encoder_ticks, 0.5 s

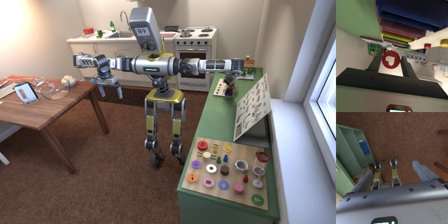R joints 116 44 -91 111 -66 99 -111, 373 -155 306, 0 0 -100, 0 -100 0, 110. L joints -4 94 -133 104 -133 23 -141, -357 499 78, -90 7 -44, -8 -100 0, 50. Torso joints 428. Base. Camera 1132 511 831, -75 -32 -59, -32 94 -10
3373,2545,1009,3314,1299,3170,788,110,2004,3116,536,3232,538,2314,445,50,428,0,0,2048

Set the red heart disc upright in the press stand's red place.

3373,2545,1009,3314,1299,3170,788,110,2003,3059,552,3181,612,2316,408,48,428,0,0,2048
